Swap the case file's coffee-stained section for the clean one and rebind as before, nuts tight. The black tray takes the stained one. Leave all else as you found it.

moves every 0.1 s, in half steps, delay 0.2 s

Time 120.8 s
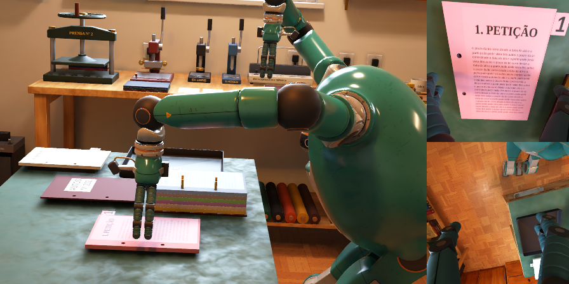C515 R547568732500600500479500402126t500425646i512574647m488574647e578541792 L471626556500600501500499600126t500598629i512402631m488404632e543558536

L526434553
L533450570
L536468581
L538484589
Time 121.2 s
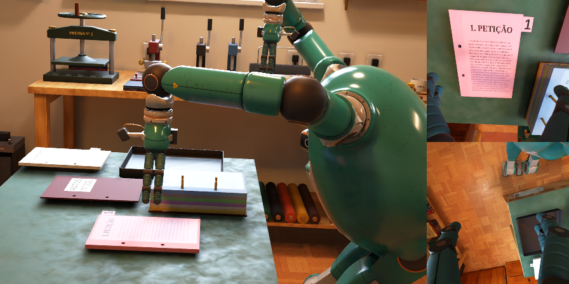C515 R547568732500600500479500402126t500425646i512574647m488574647e578541792 L476611565500600501500499600126t500598629i512402631m488404632e545554536

L542496594500502500500
L542500594e474506512
L544502594e465512514
L543500598e456516519
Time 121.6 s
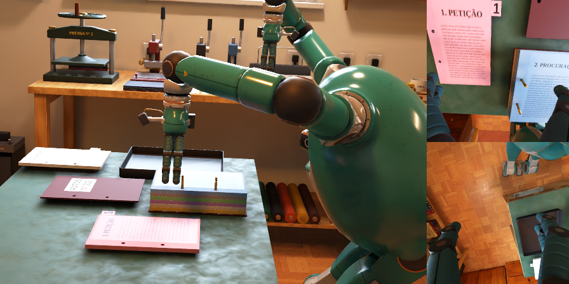C515 R547568732500600500479500402126t500425646i512574647m488574647e578541792 L484607584500600500501500600126t500598629i512402631m488404632e543555537

L544502594
L539502586
L535508577
L524514555
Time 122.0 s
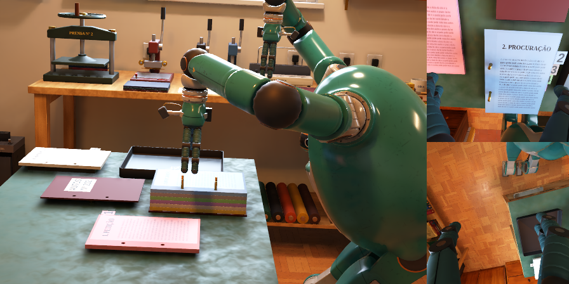C515 R547568732500600500479500402126t500425646i512574647m488574647e578541792 L493607604499600500501500600126t500598629i512402631m488404632e534558540

L513520530
L503518512
L501510502
hold
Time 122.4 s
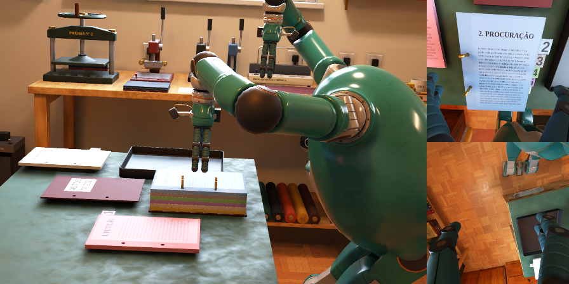C515 R547568732500600500479500402126t500425646i512574647m488574647e578541792 L498611615500600500501500600126t500598629i512402631m488404632e526562545

hold
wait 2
L500508500
L500518500
L500530500
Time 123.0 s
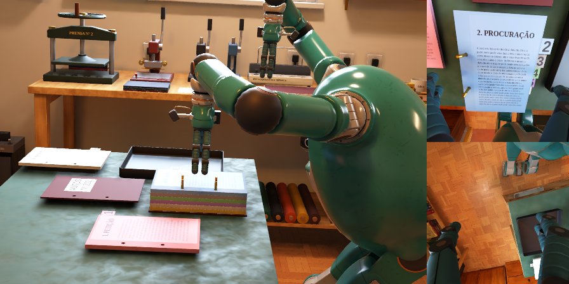C515 R547568732500600500479500402126t500425646i512574647m488574647e578541792 L498611615500600500501500600126t500598629i512402631m488404632e525562545

L500542500
L500548500
L500546500498500501500
L500534500
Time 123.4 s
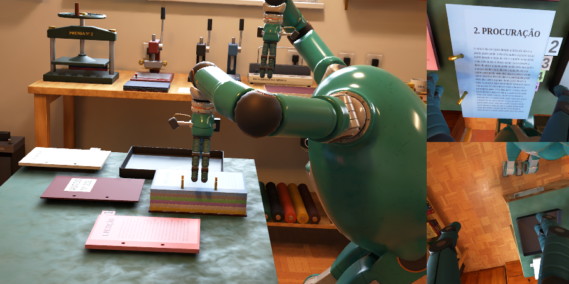C515 R547568732500600500479500402126t500425646i512574647m488574647e578541792 L498617614500600500501500600126t500598629i512402631m488404632e526564545

L500524500
hold
hold
L500500500
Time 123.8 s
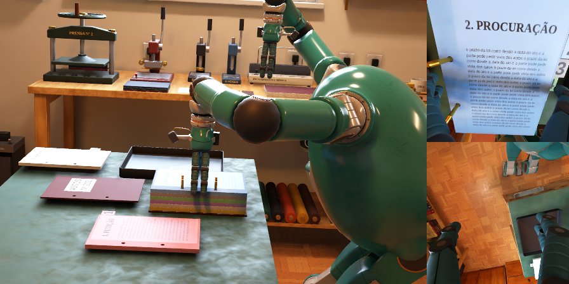C515 R547568732500600500479500402126t500425646i512574647m488574647e578541792 L498625614500600499501501600126t500598629i512402631m488404632e525567545

hold
Lt500497503i500505502m500505502
Lt500491508i500511507m500506503
L498502501t500496504i500506503m500505504
Lt500494504i500505503m500500501
Lt500495503i500503501m500504503
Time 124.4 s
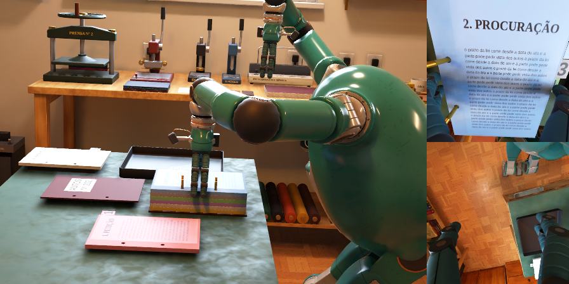C515 R547568732500600500479500402126t500425646i512574647m488574647e578541792 L498626614500600499501501600126t500595632i512407634m488408635e525567545

Lt500483508i500512506m500514507
Lt500471512i500522510m500525510
L500502500t500465513i500528512m500529512
Lt500465512i500528511m500529511
Li500528511m500529511
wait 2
L500502500
